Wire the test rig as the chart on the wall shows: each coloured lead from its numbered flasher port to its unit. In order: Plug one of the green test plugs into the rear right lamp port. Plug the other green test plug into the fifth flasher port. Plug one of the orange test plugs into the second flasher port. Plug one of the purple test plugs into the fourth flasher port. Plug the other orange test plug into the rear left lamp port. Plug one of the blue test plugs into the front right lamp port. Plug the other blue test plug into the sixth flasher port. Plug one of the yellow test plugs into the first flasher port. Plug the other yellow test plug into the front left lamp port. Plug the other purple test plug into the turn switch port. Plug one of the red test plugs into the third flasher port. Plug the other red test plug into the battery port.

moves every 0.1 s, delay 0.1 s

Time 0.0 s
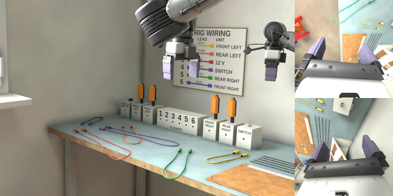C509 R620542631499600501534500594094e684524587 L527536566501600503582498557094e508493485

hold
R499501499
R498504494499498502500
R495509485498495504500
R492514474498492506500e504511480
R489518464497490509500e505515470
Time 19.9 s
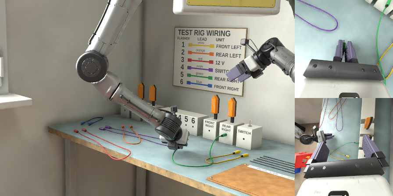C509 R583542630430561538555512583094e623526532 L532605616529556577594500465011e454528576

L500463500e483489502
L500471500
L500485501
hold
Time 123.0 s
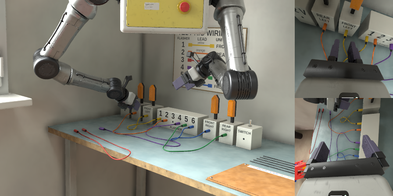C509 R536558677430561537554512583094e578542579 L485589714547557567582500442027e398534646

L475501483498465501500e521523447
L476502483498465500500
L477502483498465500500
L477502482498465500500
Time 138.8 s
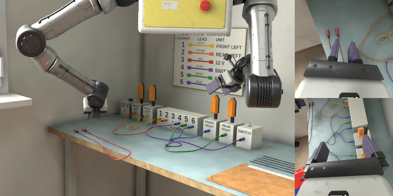C509 R570558649441561553572512568094e587542545 L439590669475563574595500532027e396510603

L472504508499482499500e500502504
L478508506499483500500
L483515504499487500500
L490515502499492500500
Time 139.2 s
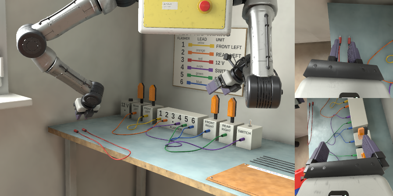C509 R570558649441561553572512568094e587542545 L427593672458564564584500554027e396510605

L495507501
L499501500500499500500
hold
hold
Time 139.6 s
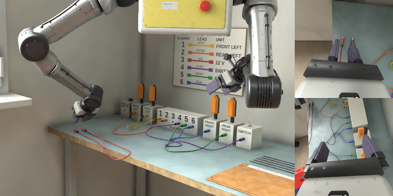C509 R570558649441561553572512568094e587542545 L425596672455565562581500558027e398513604

L497512506505499503500
L493523511509499506500
L494526511507499505500
L495522509
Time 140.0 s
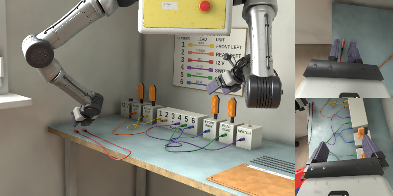C509 R570558649441561553572512568094e587542545 L424602675451557566580500559027e402519603

L495516507
L496512505
hold
hold
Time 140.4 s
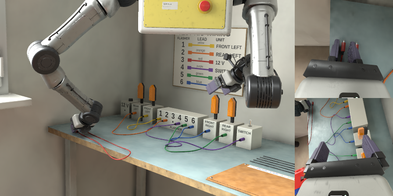C509 R570558649441561553572512568094e587542545 L422609678451556566580500560027e407524604

L500500500
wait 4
L500500501
hold
hold
L500500501500500500473
hold
hold
hold
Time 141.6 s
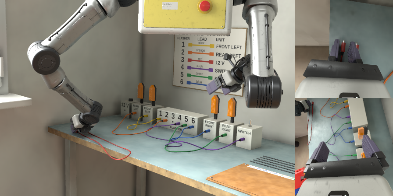C509 R570558649441561553572512568094e587542545 L422609678451556566580500560027e407525604

hold
hold
hold
hold
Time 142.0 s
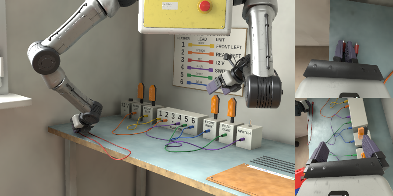C509 R570558649441561553572512568094e587542545 L422609678451556566580500560011e407525604

L500494500
L500484500
L502471500500501500500
L507461500500503500500
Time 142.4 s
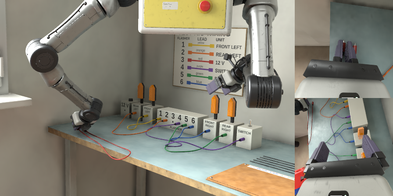C509 R570558649441561553572512568094e587542545 L422604678451556566580500560011e405523604

L514461502500507500500
L521470503500513500500
L527482503501517500500
L531493503501518500500
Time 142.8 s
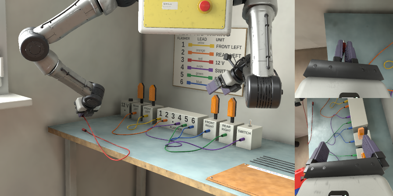C509 R570558649441561553572512568094e587542545 L429590679460557572588500548011e398513606

L536499504500519500500
L541500504500519500500
L545500503500518500500
L549501503500518500500
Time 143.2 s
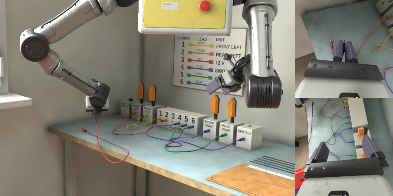C509 R570558649441561553572512568094e587542545 L442589680479556580597500526011e398514608

L553501504500518499500
L554500504500518499500
L555500503500517500500
L555501503500517500500
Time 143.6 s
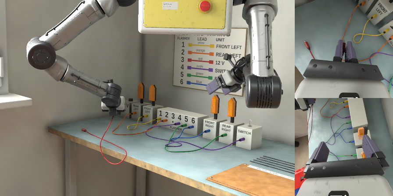C509 R570558649441561553572512568094e587542545 L467589682503556583600500497011e403521610

L554501503500517500500
L552500503500518500500
L548500502500519499500
L544500501499519499500
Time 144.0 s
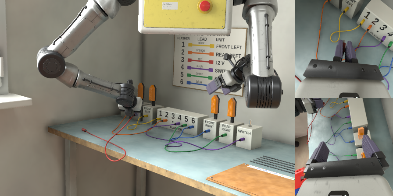C509 R570558649441561553572512568094e587542545 L490590684524556579596500471011e411529615

L538500501499518500500
L534501501500518500500
L532503502500519500500
L531506505500519500500
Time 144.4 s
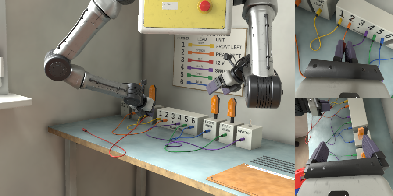C509 R570558649441561553572512568094e587542545 L506590684544556570585500447011e415533624

L532511510500516500500
L533518515500513500500
L529520516499508500500
L521517515
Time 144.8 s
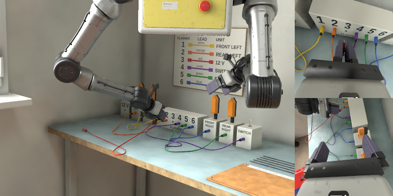C509 R570558649441561553572512568094e587542545 L520596689558556559571500430011e422536636

L511512510500501500500
hold
hold
hold
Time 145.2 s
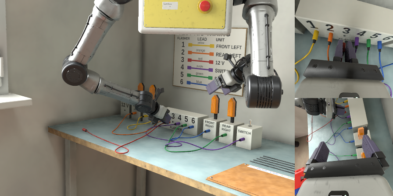C509 R570558649441561553572512568094e587542545 L524600693559556558570500428011e428539640

L500500500
L501500500
L503501502
L505502504
L505501504
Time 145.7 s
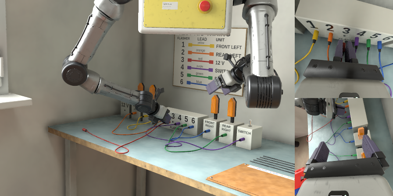C509 R570558649441561553572512568094e587542545 L525600693559556558570500428011e428539640

L504500504
L503500504
L504500504
L505500504
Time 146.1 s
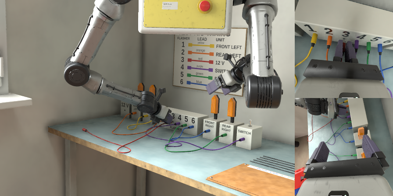C509 R570558649441561553572512568094e587542545 L527600695559556558570500428011e430539641

L505499504
L506498506
L508498508500500500500
L510497509
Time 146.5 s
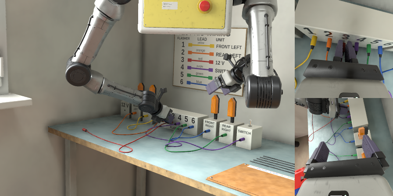C509 R570558649441561553572512568094e587542545 L528600696559557558570500429011e432539643

L511497510
L511497510
hold
L508496508
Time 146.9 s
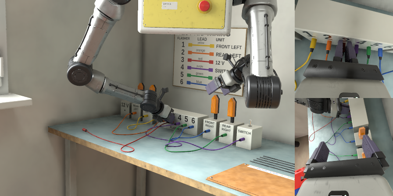C509 R570558649441561553572512568094e587542545 L529600697558558557570500429011e433539645

L508497507
L505498505
L502499502
L500500500
L499501498
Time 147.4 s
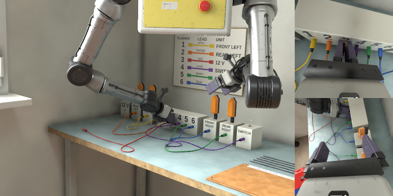C509 R570558649441561553572512568094e587542545 L529600697559557557570500429011e433539645

hold
hold
hold
L499501498499500500516
hold
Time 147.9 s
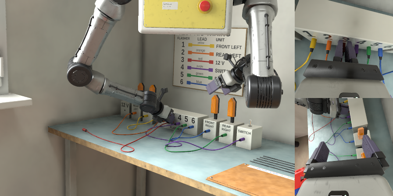C509 R570558649441561553572512568094e587542545 L529600697559556558570500429011e432540643

hold
hold
hold
hold
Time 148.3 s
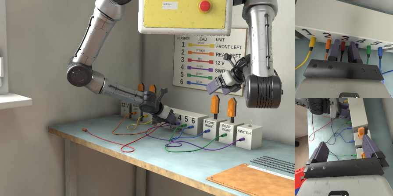C509 R570558649441561553572512568094e587542545 L529601696559557558570499429027e432540643

L494493496
L485481488
L472474482500496501500
L461474482500489501500
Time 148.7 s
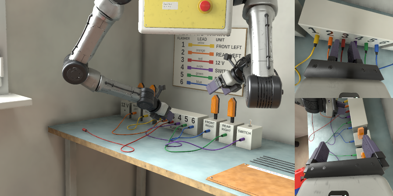C509 R570558649441561553572512568094e587542545 L524595693559557558571499429027e428538643

L453481485499481501500
L446491490499474501500
L442498494499471501500
L441501495498473501500
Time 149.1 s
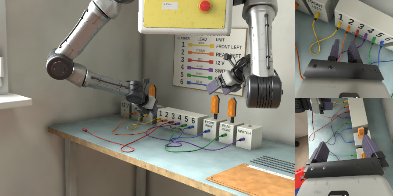C509 R570558649441561553572512568094e587542545 L504589687538559571588500453027e416532630

L440502496498476501500
L440502496499478500500
L440502494499479500500
L440502493499479501500
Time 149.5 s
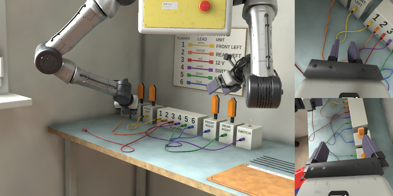C509 R570558649441561553572512568094e587542545 L478590685512561578599499485027e407526620

L440501494499478501500
L440501494498476500500
L441502493498472500500
L443504492498469500500
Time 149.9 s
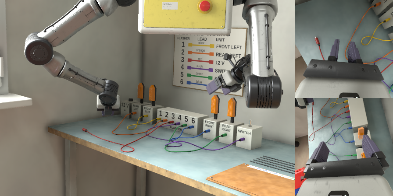C509 R570558649441561553572512568094e587542545 L453590682486563576598500518027e400517614

L452509492498471500500
L464517494498476500500
L479518497499484500500
L492510498
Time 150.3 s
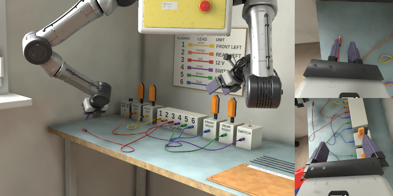C509 R570558649441561553572512568094e587542545 L435595679459565564585500553027e400516611

L498502499500498500500
hold
hold
L497512506504498503500
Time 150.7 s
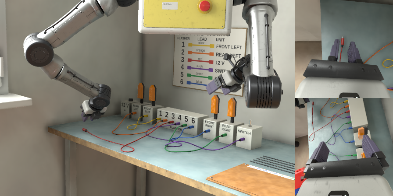C509 R570558649441561553572512568094e587542545 L434596679457565563583500556027e401518610

L493523511509496506500
L494526512507497504500
L495522509503499502500
L494516507
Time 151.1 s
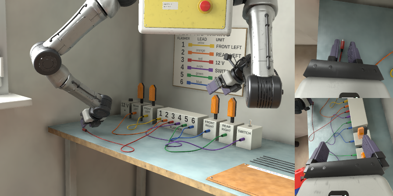C509 R570558649441561553572512568094e587542545 L432605683451557566580500559027e407525609

L496512504
L499507502
hold
hold
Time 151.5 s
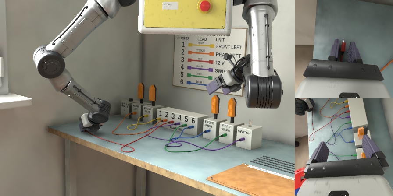C509 R570558649441561553572512568094e587542545 L430609684451556566580500559027e410529610

L500500500500500500473
hold
hold
hold
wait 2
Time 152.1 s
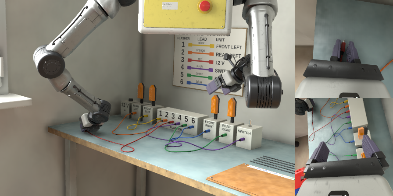C509 R570558649441561553572512568094e587542545 L430609684451556566580500559015e410529610

hold
hold
L500498500
L500489501
L500478502
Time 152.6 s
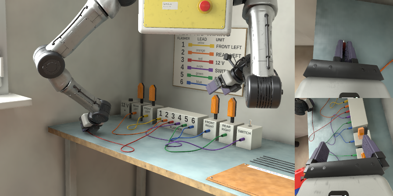C509 R570558649441561553572512568094e587542545 L430609684451556566580500559011e410528610

L500466505500501500500
L503459510500505500500
L509465523500514500500
L514476536500524500500
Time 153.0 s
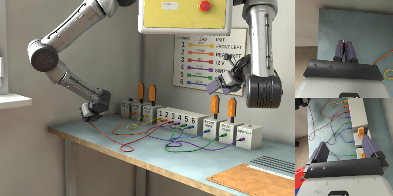C509 R570558649441561553572512568094e587542545 L431596686453557568582500557011e403521611

L518488545501529500500
L520496548501531499500
L522501548500531499500
L521502549500531500500
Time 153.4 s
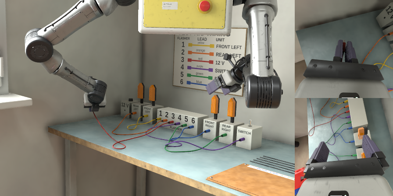C509 R570558649441561553572512568094e587542545 L437589701477556580596500527011e398514622

L521502549500531500500
L521501548499531500500
L521501546499531500500
L520502545500531500500
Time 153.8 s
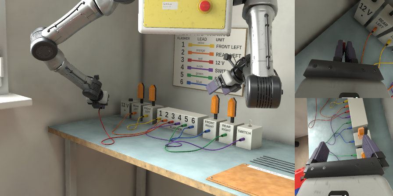C509 R570558649441561553572512568094e587542545 L447590724519556580597500477011e400514635

L522506542500531500500
L524510540500528500500
L525516535499520500500
L525520529499513500500
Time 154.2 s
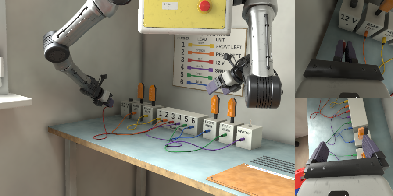C509 R570558649441561553572512568094e587542545 L456592743552556565578500437011e410518651

L520519521
L514515515
L507508507500500500500
hold
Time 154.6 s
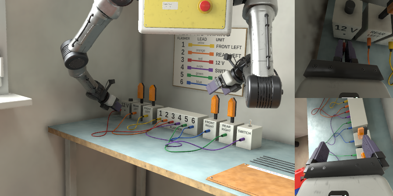C509 R570558649441561553572511568094e587542545 L464599752559556558570499429011e425525661

hold
hold
hold
L504501504
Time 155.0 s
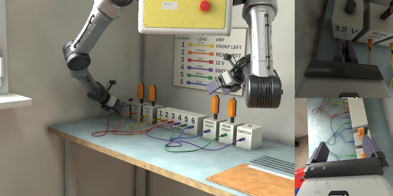C509 R570558649441561553572512568094e587542545 L465600753559556558570499429011e426526662

L507501508501500501500
L508501508
L505501505
L503500503
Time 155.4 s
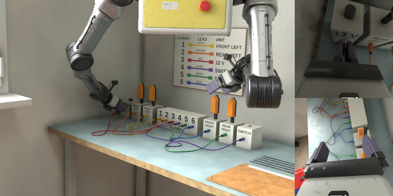C509 R570558649441561553572511568094e587542545 L467601756559556558570500428011e429527664

L504498504
L506498507
L508497508
L509496510
